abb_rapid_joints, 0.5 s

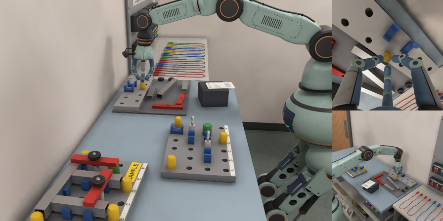R joints 8 57 42 2 69 72, 686 -91 933, 8 0 -100, 18 -98 1, 23, tips 0 -20 147, 17 10 146, -17 10 147. Torso joints 277. Base. Camera 425 1221 1370, 11 -91 -41, -99 -12 0
MoveAbsJ [7.7,57.2,41.7,1.9,68.8,71.5], vmax, fine, tool0;
g_MoveTo 23.2;
Set_thumb [0.0,-19.7,146.8];
Set_index [16.9,9.8,146.5];
Set_middle [-16.8,9.9,146.7];
Set_torso [276.5];
Set_base [0.0,0.0,0.0];

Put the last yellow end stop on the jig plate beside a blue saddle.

MoveAbsJ [7.8,58.0,42.1,2.4,67.6,71.2], vmax, fine, tool0;
g_MoveTo 35.8;
Set_thumb [0.0,-25.7,146.8];
Set_index [22.9,12.8,146.5];
Set_middle [-22.8,12.8,146.7];
Set_base [0.0,-0.1,0.0];
